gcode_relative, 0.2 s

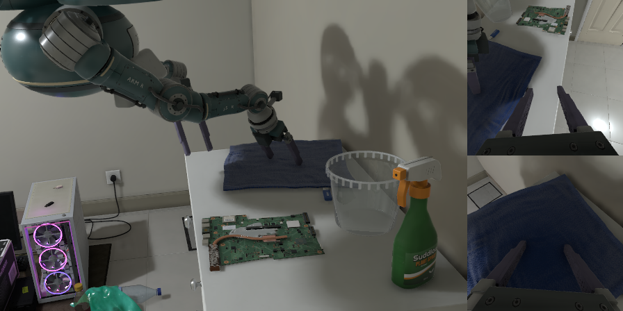R 488 42 973, 42 35 -84, 64 -77 0, 80. L 266 66 1019, 15 -63 -76, -97 -23 0, 50. Camera 124 -1236 1512, 16 91 -37, 98 -20 -6

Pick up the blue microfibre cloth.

T1 G91 G1 X-0.1 Y0.1 Z-7.2
